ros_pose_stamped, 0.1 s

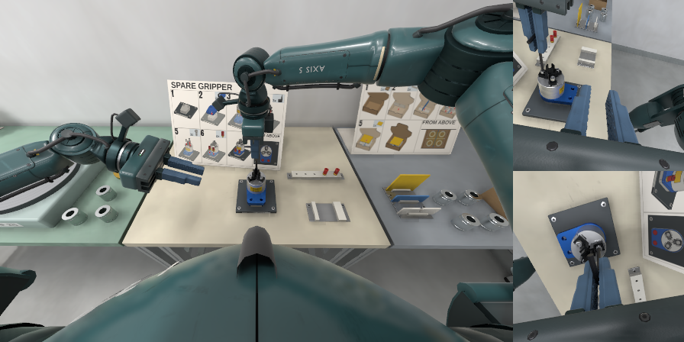R 466 4 1025, 0 -1 -100, 100 -5 0, 4. L 351 131 1062, -2 -92 -39, -100 2 0, 20. Base. Head 0 48. Camera 108 0 1346, 67 0 -74, 0 -100 0
right_pose: {position: {x: 0.4655, y: 0.0043, z: 1.0251}, orientation: {x: 0.725, y: 0.689, z: -0.005, w: 0.004}}
right_gripper: {position: 0.0044}
left_pose: {position: {x: 0.3505, y: 0.1310, z: 1.0622}, orientation: {x: 0.585, y: -0.595, z: 0.385, w: 0.394}}
left_gripper: {position: 0.0196}
base: {forward: 0.0000, left: 0.0000, turn_left: 0.000}
head: {pan: 0.002, tilt: 0.838}

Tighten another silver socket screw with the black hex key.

right_pose: {position: {x: 0.4655, y: 0.0043, z: 1.0301}, orientation: {x: 0.707, y: 0.708, z: -0.005, w: 0.004}}
right_gripper: {position: 0.0000}
left_pose: {position: {x: 0.3505, y: 0.1308, z: 1.0622}, orientation: {x: 0.585, y: -0.595, z: 0.385, w: 0.394}}
head: {pan: 0.003, tilt: 0.838}
